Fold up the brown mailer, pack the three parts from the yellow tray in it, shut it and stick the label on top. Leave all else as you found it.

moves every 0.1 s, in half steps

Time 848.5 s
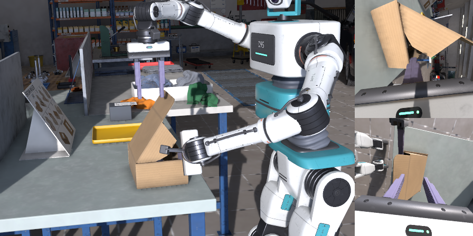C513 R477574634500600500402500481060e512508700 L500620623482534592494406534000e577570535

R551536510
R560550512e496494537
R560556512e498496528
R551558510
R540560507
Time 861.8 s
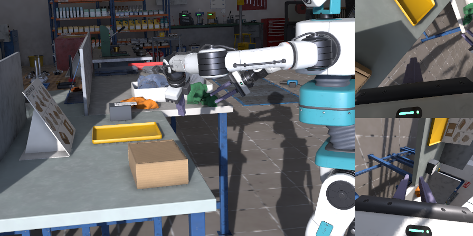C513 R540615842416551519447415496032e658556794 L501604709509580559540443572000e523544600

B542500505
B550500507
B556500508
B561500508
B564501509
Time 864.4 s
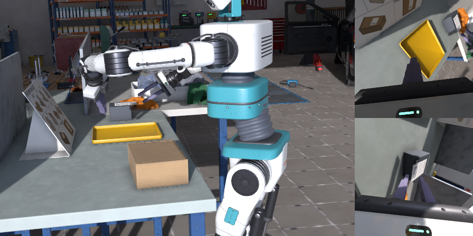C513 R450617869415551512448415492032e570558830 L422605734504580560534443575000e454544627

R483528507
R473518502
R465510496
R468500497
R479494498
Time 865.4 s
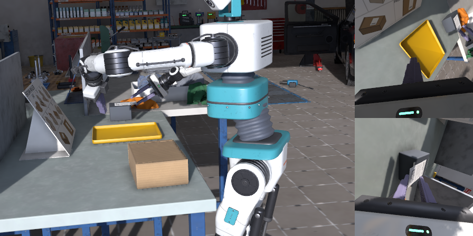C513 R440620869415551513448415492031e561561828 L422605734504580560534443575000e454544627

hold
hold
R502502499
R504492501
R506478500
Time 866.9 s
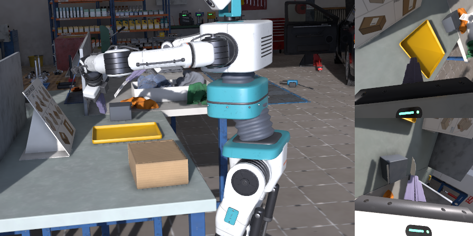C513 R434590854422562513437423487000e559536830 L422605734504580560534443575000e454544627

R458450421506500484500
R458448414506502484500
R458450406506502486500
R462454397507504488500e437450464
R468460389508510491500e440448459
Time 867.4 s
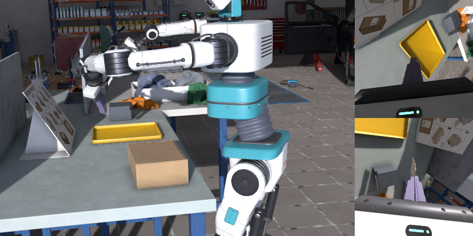C513 R423577829432571518427434484000e544524823 L422605734504580560534443575000e454544627

R476468382509514495500e441454455
R488482379506518500500e444460452
R497496376504522505500
R508508379503526510500
R516518383501528512500
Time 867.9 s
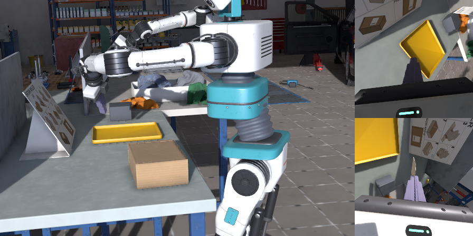C513 R421573796436568535426433493000e528514810 L422605734504580560534443575000e454544627

R524528391500530515500
R529534400499530517500
R531536408497530520500e442510429
R534536415497530518500
R533536422497528518500
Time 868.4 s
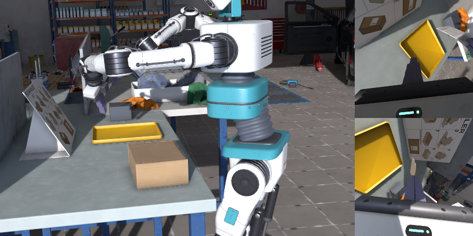C513 R430581768438558552439422513000e512516791 L422605734504580560534443575000e454544627

R531536426497528518500
R530536431496526516500
R530532437498524513500
R518520463498514509500
R505506488
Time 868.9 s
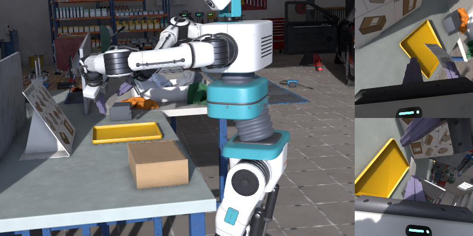C513 R437590751443551564454415527000e503526772 L422605733504580560534443575000e454544627

R501500502
hold
hold
hold
B498500503
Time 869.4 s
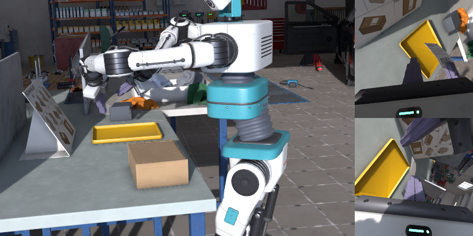C513 R437590752443551564454415527000e503526772 L422605734504580560534443575000e454544627

B494500511
B489500522
R501498496 L501498498 B483499534
L501498496 B477499546
R501500498 B473499555
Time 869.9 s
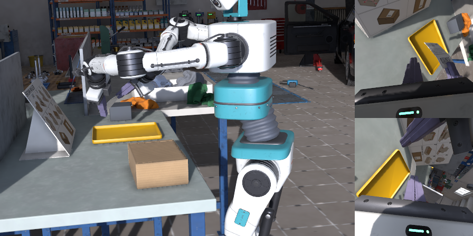C513 R439590736436551558452415522000e502526763 L426605716498580560526443578000e468544613

B469498562
L500500500 B466498568
B464498573
R501498498 B463497576
L499500498 B463497576
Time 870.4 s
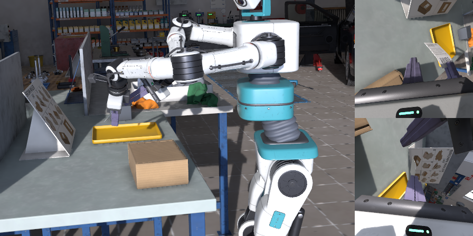C513 R451590695423551539448415509000e504526739 L443605673482580557505442582000e511544585

B463497574
B465498571
B468498566
B471498559
L499502502 B475499550
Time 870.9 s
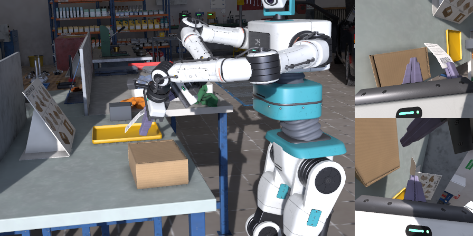C513 R472590661416551518447415495000e513526716 L471605637468580551483442580000e560544570

R499500502 B480499541
B486500530
R497502503 L499502502 B491500518
hold
R497502503 L497500503
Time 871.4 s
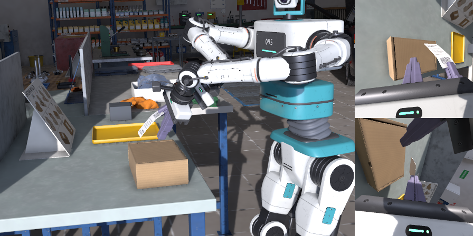C513 R483590650414551509448415490000e517526709 L484605626463580547475442578000e579544568

hold
hold
hold
hold
hold
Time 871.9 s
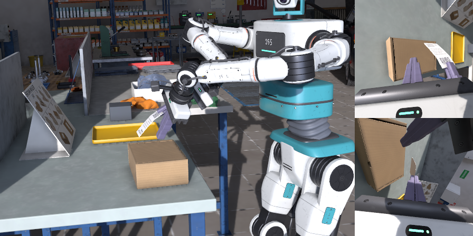C513 R482590650415551509448415490000e517526709 L483605627463580547476443578000e578544568

R499522502 L478504502500502500500
R499542504 L456506505500504500500
R499550502 L447510511500504500500
R500546500 L451510518500504500500
R502540499 L461510530500504500500
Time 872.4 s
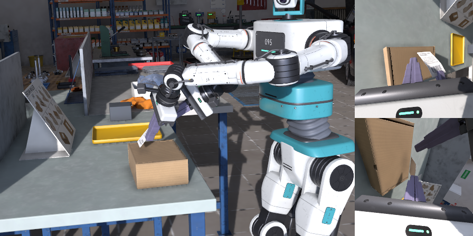C513 R482598651415551510448415490000e517532708 L474606628465580549478442579000e569547576

R502536499 L472512539498504501500
R507532502 L480512545499504502500
R513530502 L487512550501504502500
R520534503e505516488 L492516550500504500500e481502526
R522538504 L493520548500504500500
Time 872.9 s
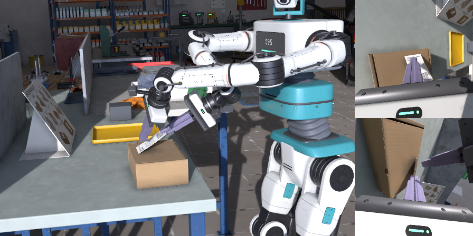C513 R485609651414551509448415490000e518538706 L468610642468580550482443580000e561549585

R520536505 L493528542500504500500
R513530502 L495538533500504500500
R506518500 L497540518
R502506499500500500516 L497534505
L500520500
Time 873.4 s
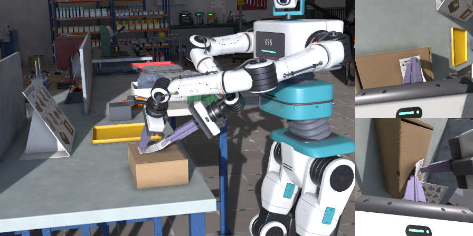C513 R488615652414551509448415490000e519542704 L466619649469580551484442580000e558554591

hold
hold
hold
hold
R502500501
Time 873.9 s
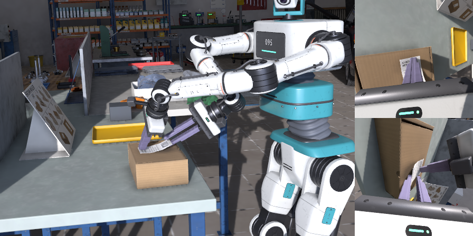C513 R488615652414551509448415490016e519542704 L467620649469580551484442580000e558554591

R514502504
R529502506501500498500
R540496507503500489500 L500506500
R540486509504500478500
R533472522506502465500
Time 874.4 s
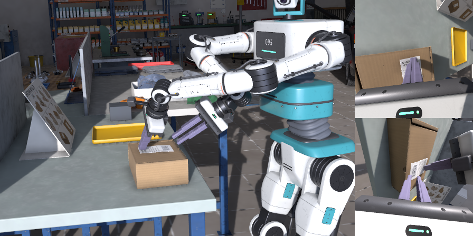C513 R496614653419558510441420488016e518541705 L467620649469580551484442580000e558554591

R523458537507502460500e471452558 L500504500
R505454553507500467500 L502492501
R490458565505500474534 L509480502
R480462573504500478500 L524482503
R478464573505500480500 L535496506
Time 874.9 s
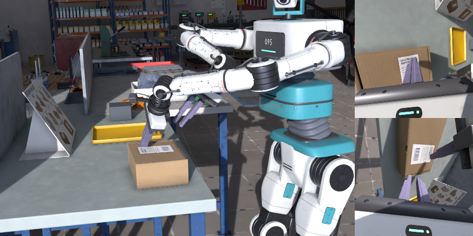C513 R497604666438577513422440484016e510530726 L468617649469580551484442580000e560552588

R475468572505502482500 L528514504
R474472574505502482500 L513522502e508502491
R470476575505500480500e500480587 L504518501
R470478575505500480500
R470478575505502480500 L502490501
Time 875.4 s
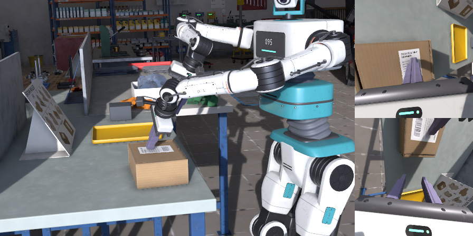C513 R489595689455588517411458482050e508524751 L473620650468580551484442580000e562552585

R473482570505502482500 L509478502
R484488544 L524482505
R496494514501500498500 L538498508
L528514504
L511522501
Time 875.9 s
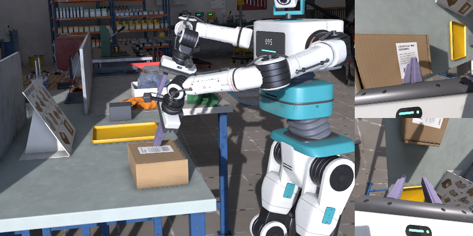C513 R485592698463591519408466481050e510524761 L479618651468580551484443580000e565550581

R498502501 L504518501
hold
L504490501
L509476504
L524480505
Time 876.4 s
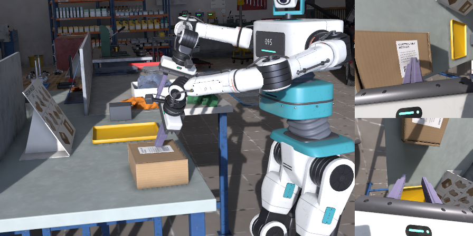C513 R485592699463591519408466481050e510524761 L480618651469580551484443580000e566550580

L538498508
L528514504
L511522501e503502497
L504518501
L501502502
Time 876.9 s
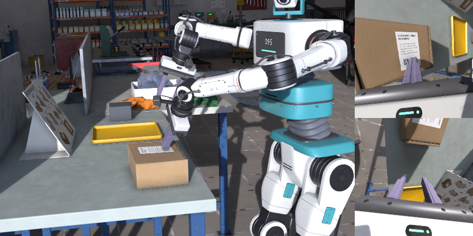C513 R485592699463591519408466481050e510524761 L486620653469580551484442580000e568550577

L501480502
L501456496498500501500
L507440460491500498500
L517438424482502495540
L523442408477502494540
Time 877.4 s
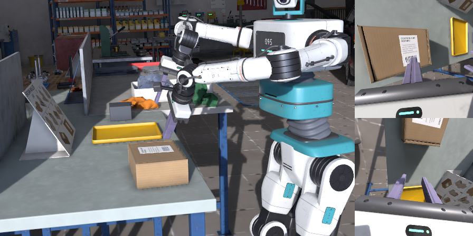C513 R485592699463591519408466481050e510524761 L488608644470584545483449584000e571542573

L524448403477500494540e532448474
L527458400479500492540e534454475
L532466397479502492527e533464478
L534472394477502492500
L534474394477500494500
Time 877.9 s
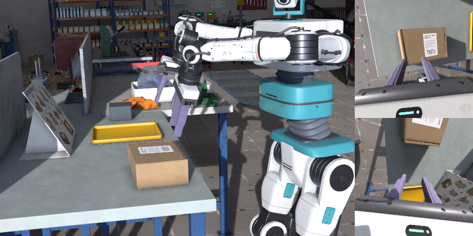C513 R485592699463591519408466481050e510524761 L496597617475593527481468593050e581531566

L532474397477500494500
L530476404477502494500
L518486441486502496500
L506496479495500497500
hold
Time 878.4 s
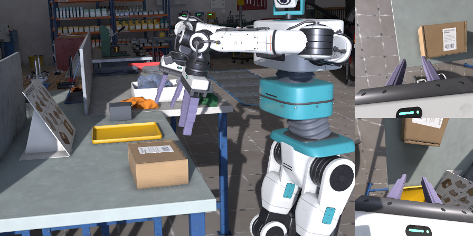C513 R485592699463591519408466481050e510524761 L503592598479597514481482597050e588529563

hold
hold
hold
hold
hold
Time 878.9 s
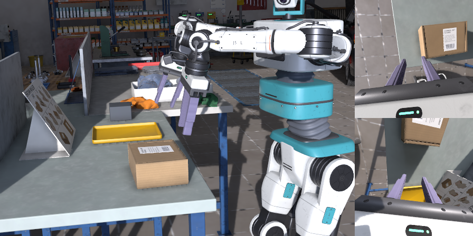C513 R485592699463591519408466481050e510524761 L503592598479597514481482597050e588528563

hold
hold
hold
hold
hold
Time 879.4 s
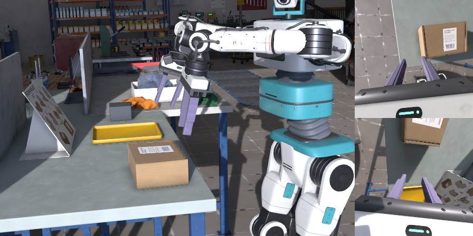C513 R485592699463591519408466481050e510524761 L503592598479597514481482597050e587528563

done
